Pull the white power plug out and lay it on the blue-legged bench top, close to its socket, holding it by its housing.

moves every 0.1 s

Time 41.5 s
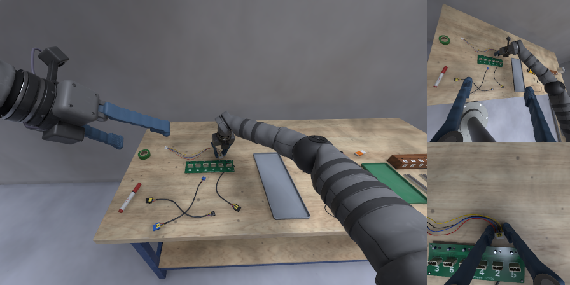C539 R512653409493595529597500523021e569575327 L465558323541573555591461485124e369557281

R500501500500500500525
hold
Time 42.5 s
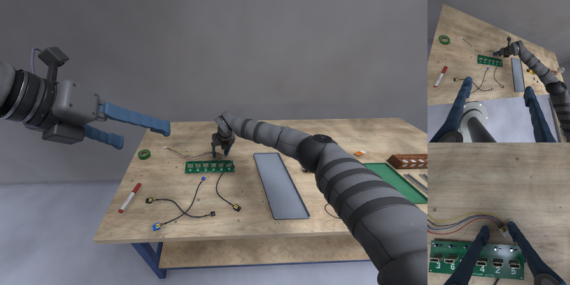C539 R512651407493595531597500523046e573574327 L465558323541573555591460485124e369557280

R506459476506500501500
R506450474507500502500
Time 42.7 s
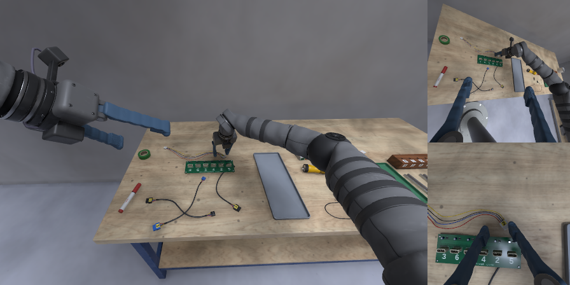C539 R513645404492594535597500523046e580572326 L465558323541573555591460485124e369557280

R506450474507500502500
R505455478505500502500
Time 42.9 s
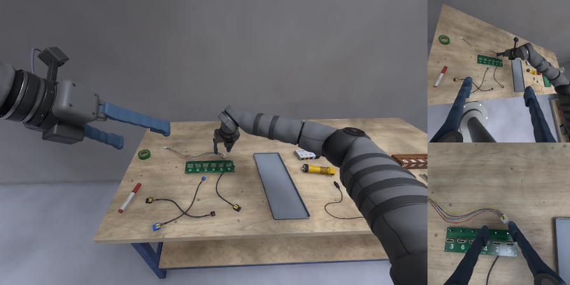C539 R514635399491592539597500522046e588567325 L465558323541573555591460485124e369557280

R504468484503500501500
R502482492
